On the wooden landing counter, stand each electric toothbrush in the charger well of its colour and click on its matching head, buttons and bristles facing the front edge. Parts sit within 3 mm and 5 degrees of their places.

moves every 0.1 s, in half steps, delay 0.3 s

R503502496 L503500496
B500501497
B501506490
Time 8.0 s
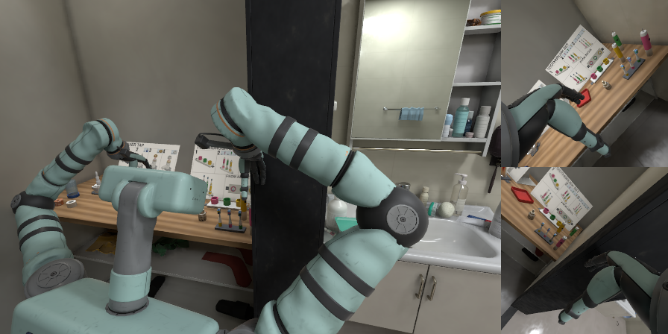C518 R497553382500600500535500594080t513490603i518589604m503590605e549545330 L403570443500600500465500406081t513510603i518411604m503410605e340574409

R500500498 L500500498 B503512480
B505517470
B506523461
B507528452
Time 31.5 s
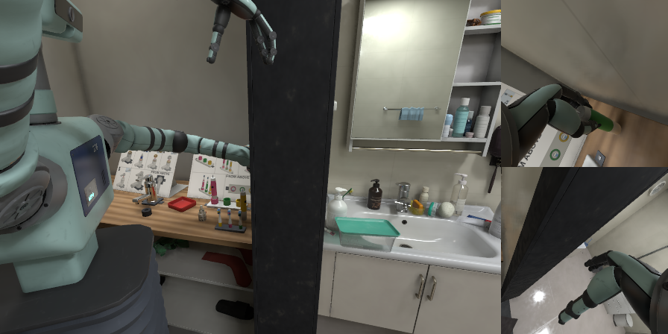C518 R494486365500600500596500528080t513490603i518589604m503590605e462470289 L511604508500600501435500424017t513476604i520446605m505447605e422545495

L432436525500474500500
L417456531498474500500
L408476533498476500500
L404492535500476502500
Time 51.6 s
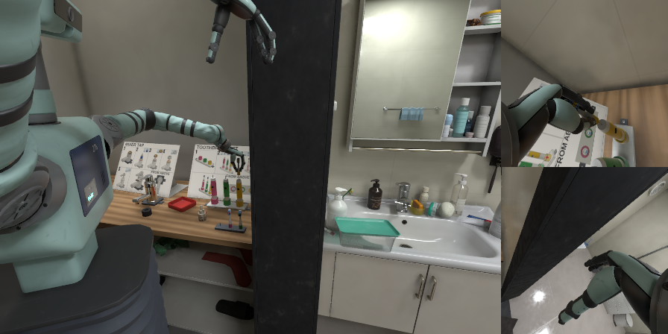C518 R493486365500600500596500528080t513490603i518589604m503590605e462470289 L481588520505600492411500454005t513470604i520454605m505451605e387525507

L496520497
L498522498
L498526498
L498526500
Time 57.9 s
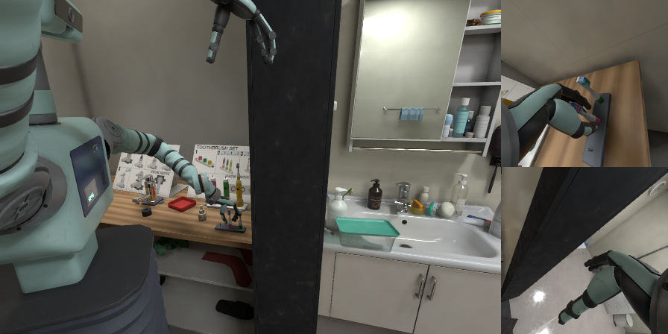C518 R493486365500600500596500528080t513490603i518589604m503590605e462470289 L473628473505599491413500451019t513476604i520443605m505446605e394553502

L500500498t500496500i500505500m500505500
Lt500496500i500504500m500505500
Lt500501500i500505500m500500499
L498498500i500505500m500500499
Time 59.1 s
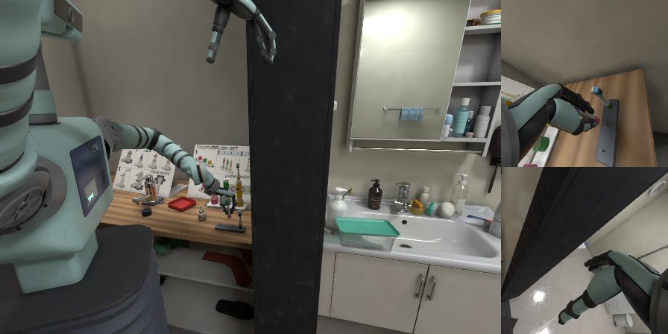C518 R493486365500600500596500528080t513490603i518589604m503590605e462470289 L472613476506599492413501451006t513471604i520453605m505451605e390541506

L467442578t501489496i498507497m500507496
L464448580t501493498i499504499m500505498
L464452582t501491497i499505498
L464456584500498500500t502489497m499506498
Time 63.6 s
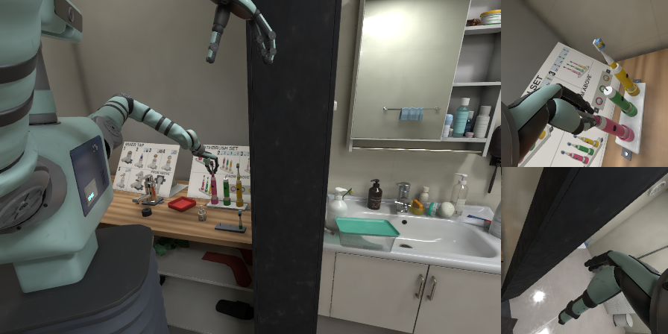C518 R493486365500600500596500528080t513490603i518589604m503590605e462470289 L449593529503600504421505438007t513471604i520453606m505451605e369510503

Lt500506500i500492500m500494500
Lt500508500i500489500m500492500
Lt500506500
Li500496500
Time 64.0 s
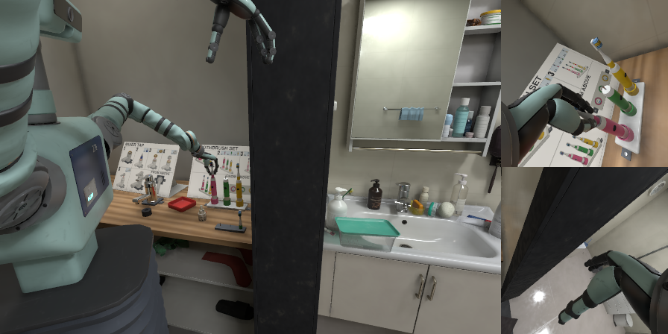C518 R493486365500600500596500528080t513490603i518589604m503590605e462470289 L449593529504600505421506439012t513473604i520450605m505448605e368510503

L500498498
L500486498
L498470500
L498446500
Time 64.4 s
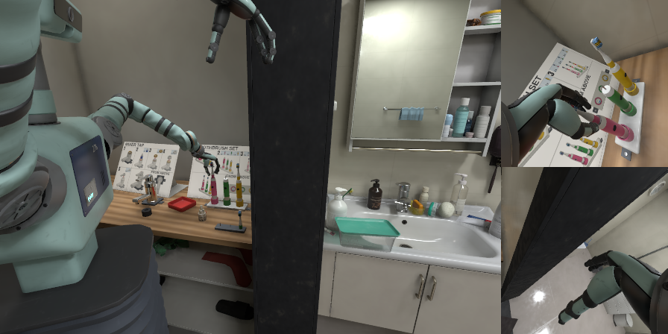C518 R493486365500600500596500528080t513490603i518589604m503590605e462470289 L449593529504600505421506439026t513480604i520441606m505441605e368510503

L501428494498502500500
L511428479496504499500
L522440459496504499500
L535476438496504499500
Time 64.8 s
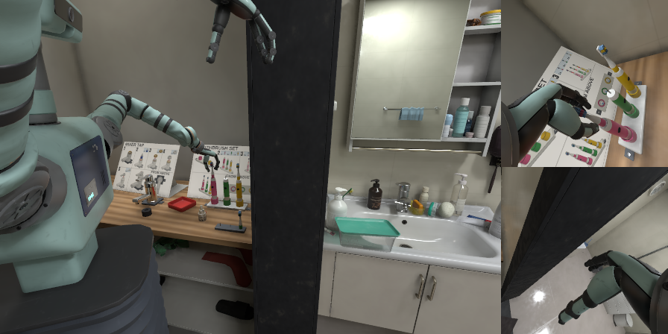C518 R493486365500600500596500528080t513490603i518589604m503590605e462470289 L449584529504600504421506439027t513480604i520441606m505441605e366504500

L545512422496506499500
L550532416496506499500
L551538414494506499500
L548542416494506499500e551556521
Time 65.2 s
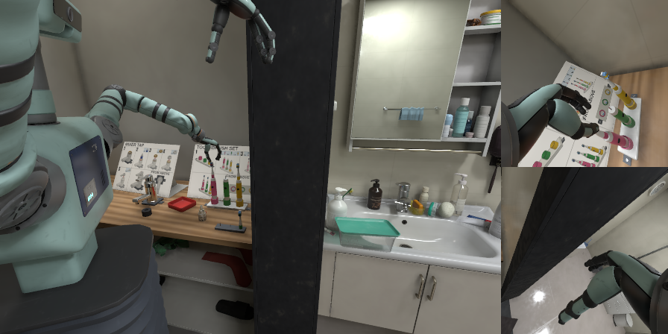C518 R493486365500600500596500528080t513490603i518589604m503590605e462470289 L456575518504600501419504441027t513480604i520441606m505441605e368506501

L546544418496504499500
L546546418496504497500
L544550419496506497500
L544552421496506499500
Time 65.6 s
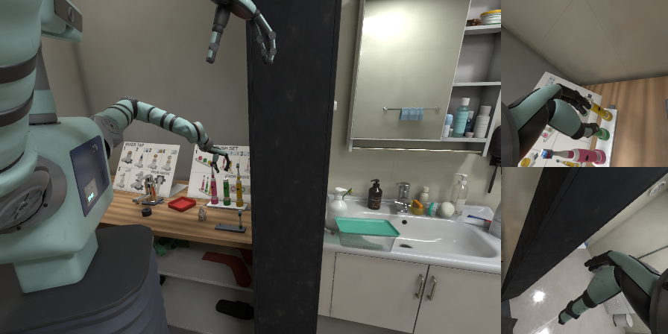C518 R493486365500600500596500528080t513490603i518589604m503590605e462470289 L467584499504600498417502445027t513480604i520441606m505441605e379519506

L543554425494506499500
L538556433
L531558442496504499500
L520550460
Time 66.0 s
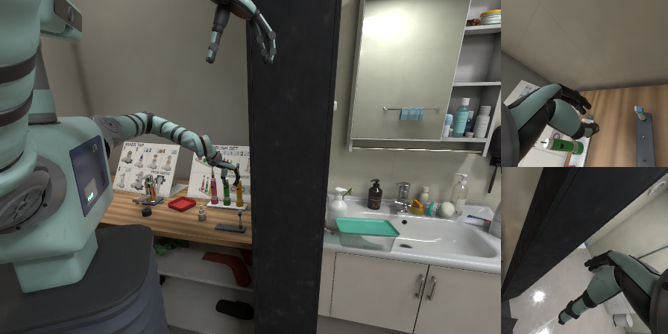C518 R493486365500600500596500528080t513490603i518589604m503590605e462470289 L478596482505600494415501448027t513480604i520441606m505441605e394535506

L509538477498502498500
L504522488
hold
hold
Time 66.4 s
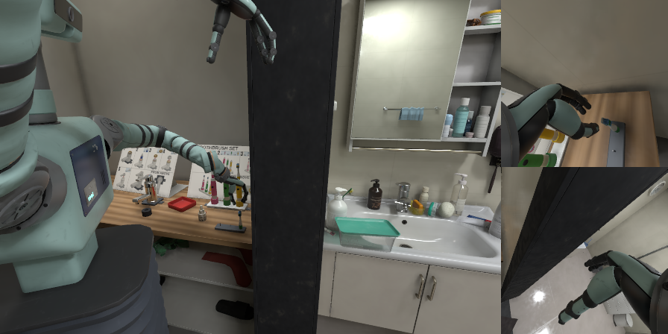C518 R494486365500600500596500528080t513490603i518589604m503590605e462470289 L484607471504600491414500450027t513480604i520441606m505441605e401546503

L498500500
hold
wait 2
L496514499500502500500
L496528499
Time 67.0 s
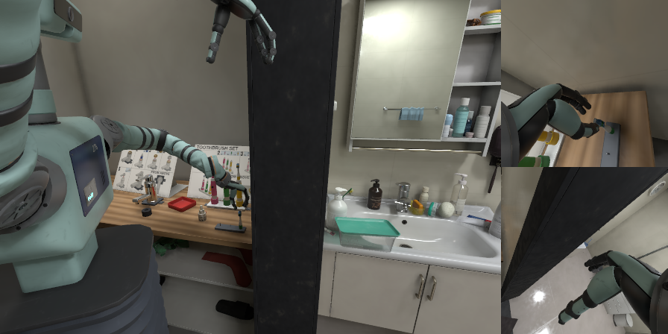C518 R493486365500600500596500528080t513490603i518589604m503590605e462470289 L484609470505599491413500450027t513480604i520441606m505441605e402547503

L498546500e503520494
L498558500
L498560498
L498554498t500497500i500504500m500503500
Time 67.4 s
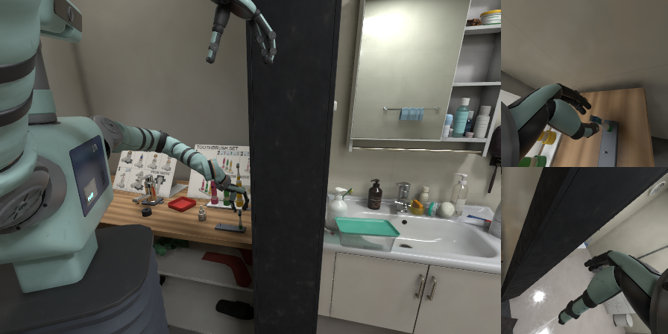C518 R493486365500600500596500528080t513490603i518589604m503590605e462470289 L484617470505599491413500451027t513480604i520441606m505441605e402550502

L498538500t500495500i500506500m500505500
L498522498t500495500i500506500
L498510500t500496500i500506500m500505500
L498504500t500496500i500506500m500505500
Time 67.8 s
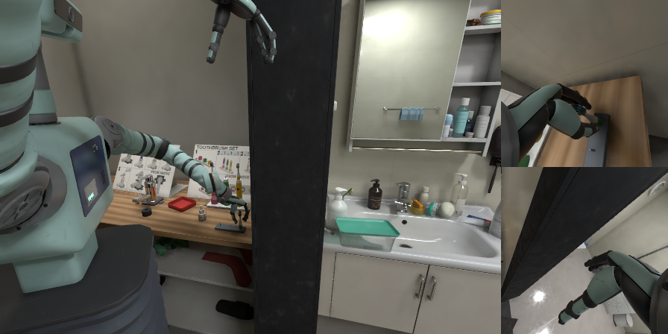C518 R493486365500600500596500528080t513490603i518589604m503590605e462470289 L484627470505599491413500451020t513477604i520445606m505444605e402557499

Lt500496500i500506500m500505500
Lt500496500i500506500m500505500
Lt500496500i500507500m500505500
Lt500501500i500501499m500505500
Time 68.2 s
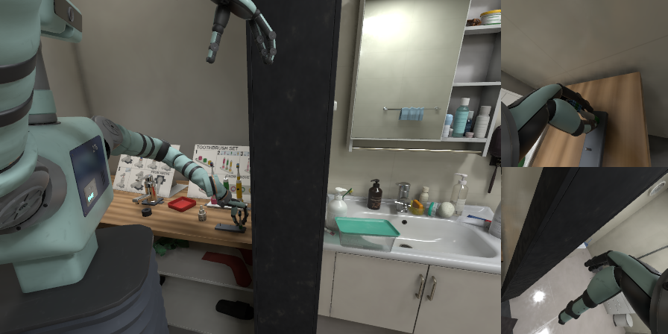C518 R493486365500600500596500528080t513490603i518589604m503590605e462470289 L484628470505599491413500451009t513473605i520452606m505450605e402558499

L498498498t500495499i499504498m500501499
L498486498t501490496i498506497m500503497
L496470499t501486496i498507498m500504497
L492448503t501490497i499505498m500504498
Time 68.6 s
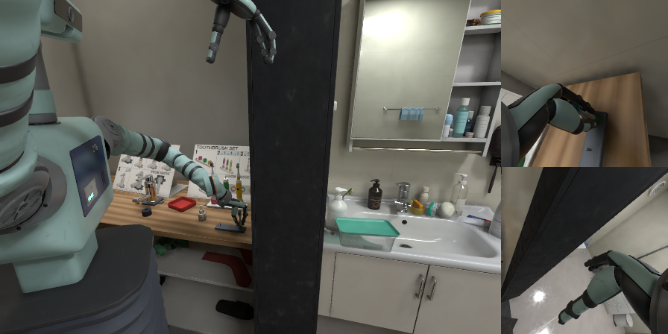C518 R494486365500600500596500528080t513490603i518589604m503590605e462470289 L484628470505599491413500451007t512472605i520454606m505452606e402558499

L483430508i499506498
L465424521500502500500m500505498e466430527
L447424535t502489496m500506497
L439430546t502488496i498507497
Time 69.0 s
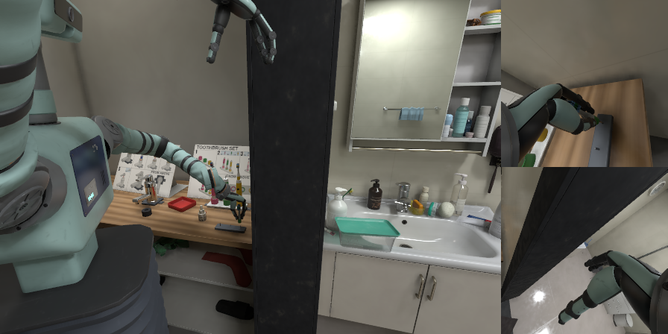C518 R494486365500600500596500528080t513490603i518589604m503590605e462470289 L481615471505599491413500451005t512471604i521454606m505452605e400551502

L440436556t502487496m500507497
L444442567500502502500
L451444576m499507497
L462450583
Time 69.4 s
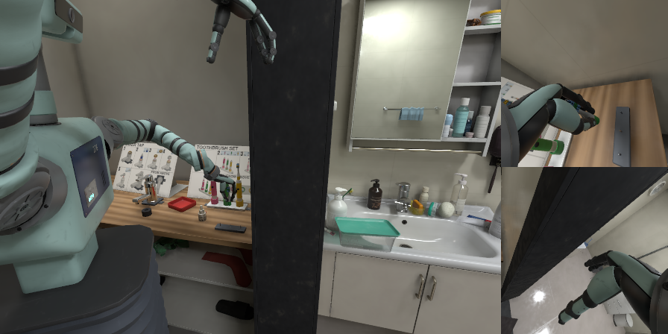C518 R493486365500600500596500528080t513490603i518589604m503590605e462470289 L470601481506599491413501452005t513470604i521455605m506452605e386532507

L473454589
L486460595500502500500
L500466597
L513478593
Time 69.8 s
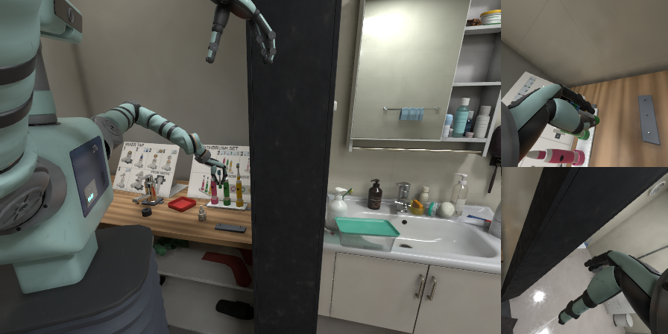C518 R493486365500600500596500528080t513490603i518589604m503590605e462470289 L461590499505599491412500452004t513470604i521454605m505452605e373514504

L520490584
L518506559
L513516534
L506514515
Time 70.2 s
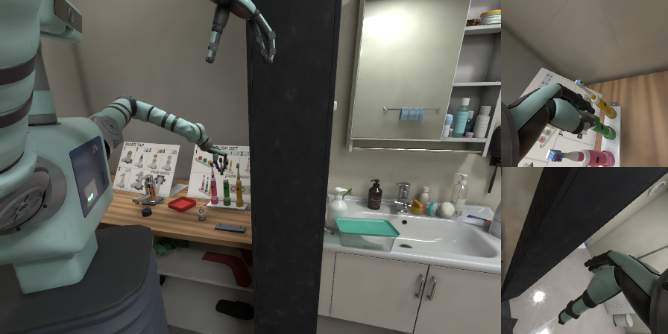C518 R493486365500600500596500528080t513490603i518589604m503590605e462470289 L463585520505599490412500453004t513470604i521454605m505452605e373514504

L502506502
L500502498t502492497i498506498m500504498
hold
hold
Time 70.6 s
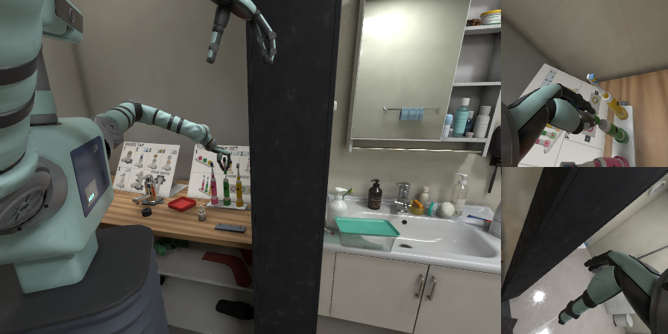C518 R493486365500600500596500528080t513490603i518589604m503590605e462470289 L465587525505599491412500453004t513470604i521454605m505452605e375517505

hold
L498500498
hold
hold
L498502498502494500500
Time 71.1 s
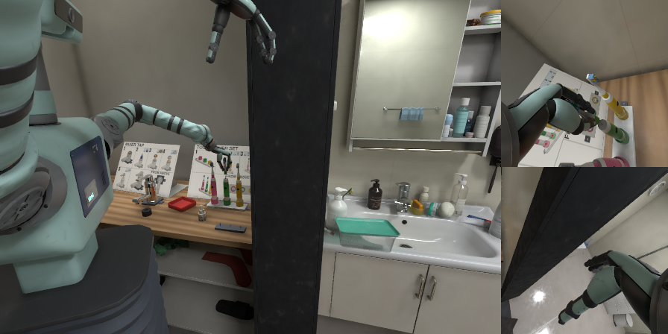C518 R493486365500600500596500528080t513490603i518589604m503590605e462470289 L465587525505599491412500453005t513471604i521454606m505453605e375517505

L499506496504486501500
L499508496506482499500
L498508498506482499500
L498512498
L498518498502496500500
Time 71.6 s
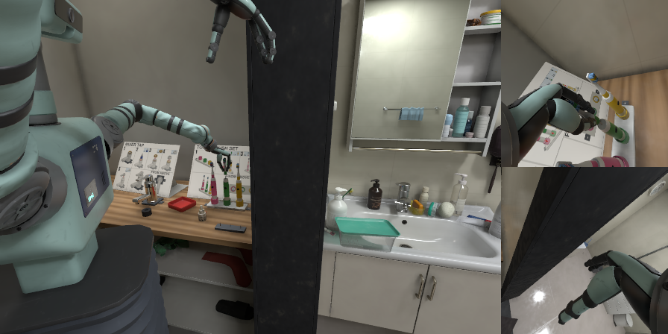C518 R493486365500600500596500528080t513490603i518589604m503590605e462470289 L465588524505600493415501447005t513471604i521454606m505453605e376517505

L498522498
L498526498
L498526500t502489497i497507498m500505498
L498526500t502487496i497508497
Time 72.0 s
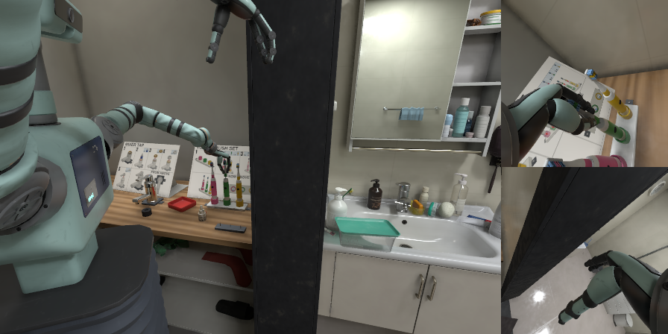C518 R493486365500600500596500528080t513490603i518589604m503590605e462470289 L465592524506600496419503441005t513471604i521454606m505453605e376519506

L498522500
L498516500
L498502500
L498490500
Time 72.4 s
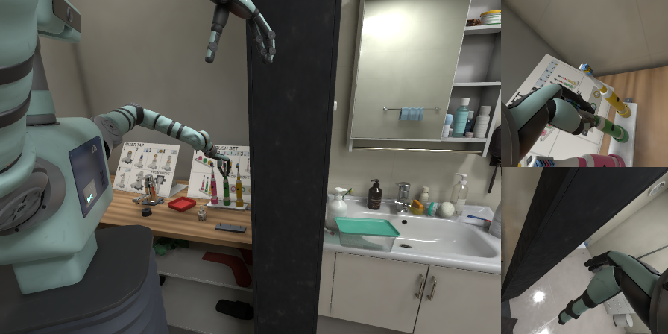C518 R493486364500600500596500528080t513490603i518589604m503590605e462470289 L465594524506600497419503441005t513471604i520454606m505453605e377520506

L500490500
L500492500m500506497
hold
hold
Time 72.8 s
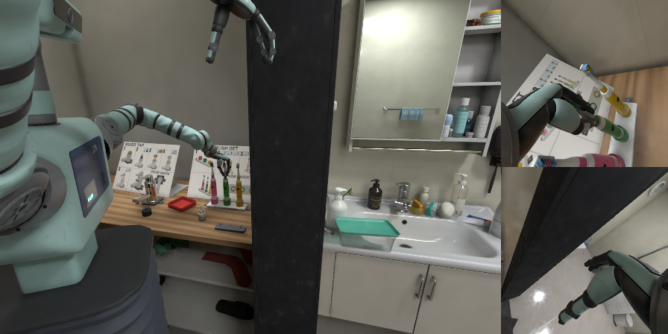C518 R494486365500600500596500528080t513490603i518589604m503590605e462470289 L465593524506600496419502441005t513470604i520454606m505452605e376519506

hold
hold
L500504500500510500500
L498506500500516500500t501490497i498506498m500505498
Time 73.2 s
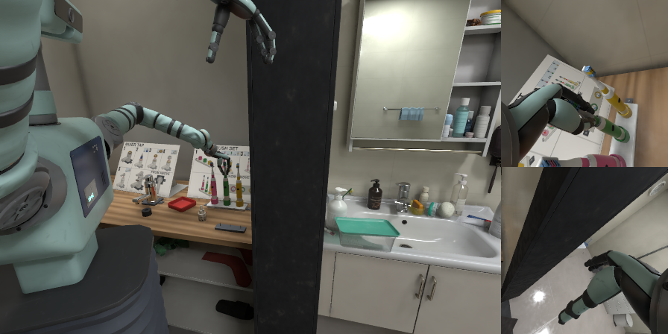C518 R493486365500600500596500528080t513490603i518589604m503590605e462470289 L465592524506600496419503441005t513471604i520454606m505452605e376519506

L498506500500510498500t500497499i499502499m500502499
L498506498t500501500i500499500m500499500
Lt500501500i500499500m500498500
L498502498t500502500i500498500m500498500
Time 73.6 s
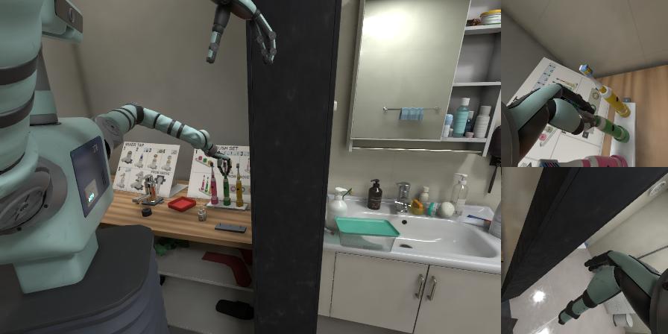C518 R493486365500600500596500528080t513490603i518589604m503590605e462470289 L465593525506600496415503448006t513471604i520454606m505452605e376520506

Lt500502500i500498500m500497500
L500500500t500506500i500493500m500494500
Lt500509500i500488499m500491500
Lt500507500i500490499
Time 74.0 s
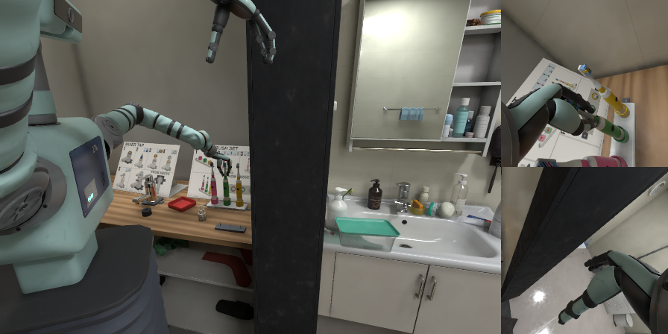C518 R493486365500600500596500528080t513490603i518589604m503590605e462470289 L465594524506600496415503448010t513473604i521452606m505450605e376520506

Lt500503500i500495500
L498498498
L498488500
L498472500
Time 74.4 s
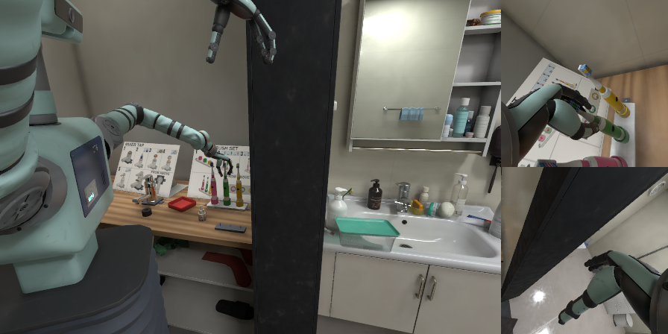C518 R493486365500600500596500528080t513490603i518589604m503590605e462470289 L465594524506600496415503448027t513481604i521441605m505441605e376520506

L498452498
L498434498t500502500i499497500m500497500
L493420495t500508500i499492500m500492500
L485412490t500513500i500487500m500487500
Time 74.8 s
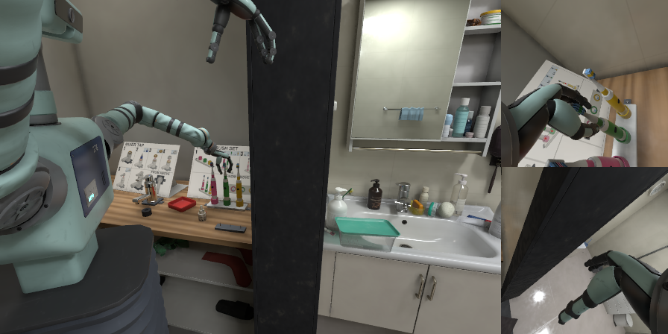C518 R493486365500600500596500528080t513490603i518589604m503590605e462470289 L465586525506600496415503448028t513481604i520441606m505441605e375517505

L465420477t500517500i500484500m500484500
L445432464t500518500i500483500m500483500
L429446458t500518499i500484499m500482500
L424454453i500489498e435436448
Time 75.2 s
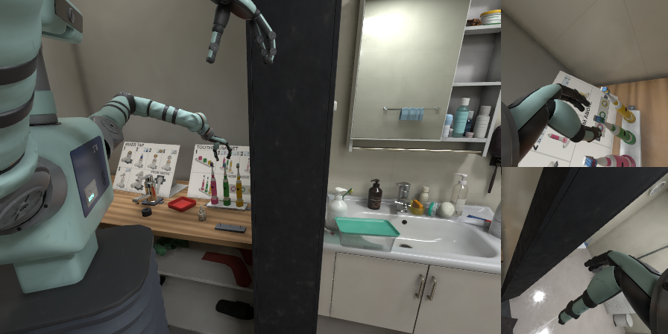C518 R493486365500600500596500528080t513490603i518589604m503590605e462470289 L461569522507600496415504448052t512493605i520428606m505428605e368506501

L422464451
L420472450
L426486453
L435500458
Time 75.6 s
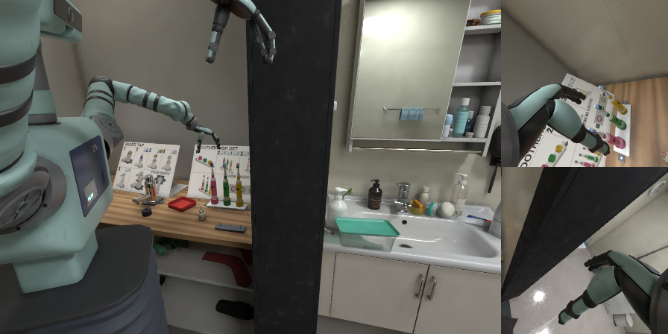C518 R493486365500600500596500528080t513490603i518589604m503590605e462470289 L445558512507600497415504448081t512510603i520412604m505411605e354491489

L455516473
L478524487
L491518495
L496510497
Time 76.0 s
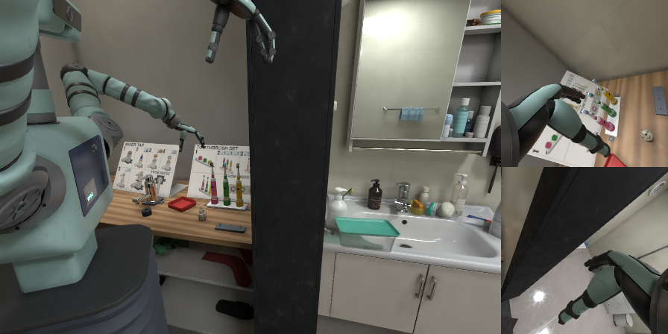C518 R493486364500600500596500528080t513490603i518589604m503590605e462470289 L432558504507600496415504448081t512510603i520411604m505410605e344484477

L500504498
hold
L498500498500500502500
hold
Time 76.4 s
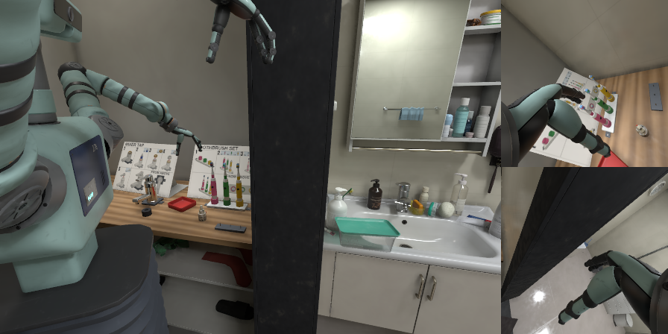C518 R493486365500600500596500528080t513490603i518589604m503590605e462470289 L431560503506600496415503448081t512510603i520411604m505410605e344484477

L500500500
hold
hold
hold
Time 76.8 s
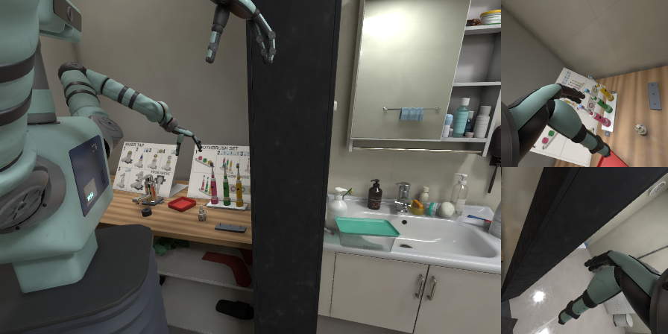C518 R493486365500600500596500528080t513490603i518589604m503590605e462470289 L431560503506600496415502448081t512510603i520411604m505410605e345484477

hold
hold
hold
hold
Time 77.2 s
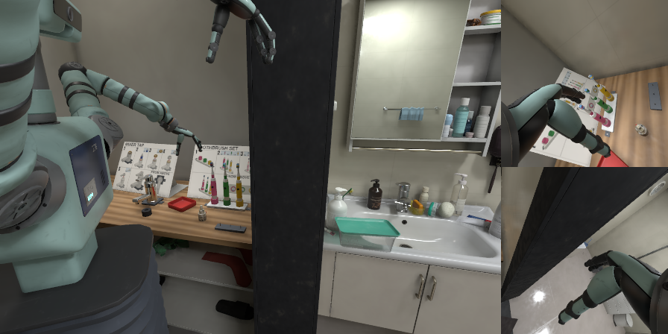C518 R493486365500600500596500528080t513490603i518589604m503590605e462470289 L431560503506600496415502448081t512510603i520411604m505410605e345484477

hold
hold
hold
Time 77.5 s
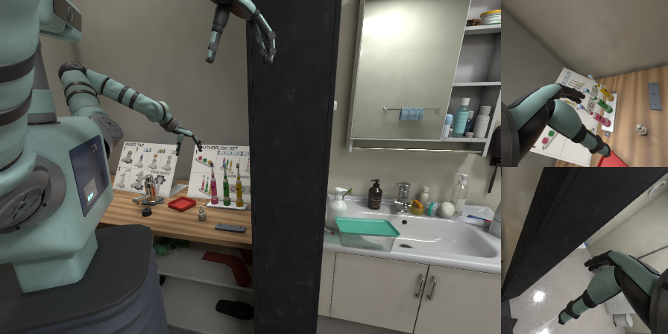C518 R493486365500600500596500528080t513490603i518589604m503590605e462470289 L431560503506600496415502448081t512510603i520411604m505410605e345484477

hold
hold
hold
hold
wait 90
done
